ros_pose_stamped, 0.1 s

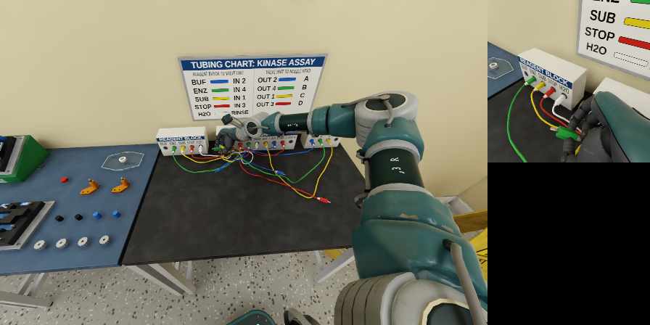R 655 -157 106, -2 56 -83, 100 -1 -3, 0, tips 16 36 105, 18 57 108, 7 45 63, -10 43 56, -22 42 51. Base. Head -24 46. Camera 128 -39 596, 63 -28 -72, -40 -91 0
pose: {position: {x: 0.6551, y: -0.1571, z: 0.1060}, orientation: {x: -0.681, y: -0.671, z: -0.198, w: 0.216}}
gripper: {position: 0.0000}
thumb: {thumb_x: 0.0156, thumb_y: 0.0360, thumb_z: 0.1052}
index: {index_x: 0.0184, index_y: 0.0567, index_z: 0.1084}
middle: {middle_x: 0.0068, middle_y: 0.0449, middle_z: 0.0630}
ring: {ring_x: -0.0099, ring_y: 0.0432, ring_z: 0.0560}
little: {little_x: -0.0219, little_y: 0.0419, little_z: 0.0506}
base: {forward: 0.0000, left: 0.0000, turn_left: 0.000}
head: {pan: -0.416, tilt: 0.803}

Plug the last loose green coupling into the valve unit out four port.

pose: {position: {x: 0.6539, y: -0.1545, z: 0.1060}, orientation: {x: -0.680, y: -0.673, z: -0.195, w: 0.216}}
thumb: {thumb_x: 0.0205, thumb_y: 0.0553, thumb_z: 0.0955}
index: {index_x: 0.0234, index_y: 0.0358, index_z: 0.0924}
middle: {middle_x: 0.0068, middle_y: 0.0450, middle_z: 0.0630}
ring: {ring_x: -0.0101, ring_y: 0.0426, ring_z: 0.0558}
little: {little_x: -0.0215, little_y: 0.0419, little_z: 0.0505}
base: {forward: 0.0000, left: 0.0001, turn_left: 0.000}
